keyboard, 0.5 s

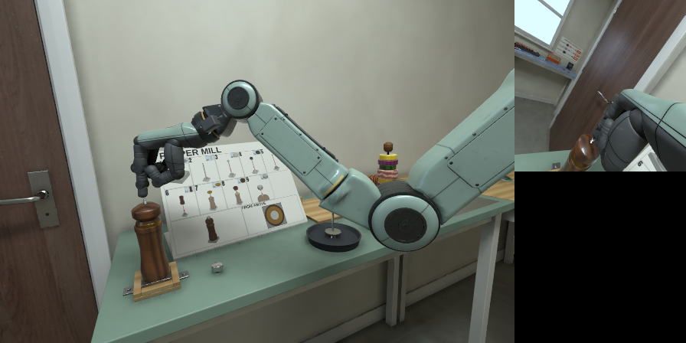R -232 117 487, -41 91 -4, -90 -40 18, 0, tips 28 53 96, 23 58 149, 7 53 90, -14 49 80. Base. Camera 325, -1 19 98, 100 6 0

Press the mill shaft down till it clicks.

> f7 w1
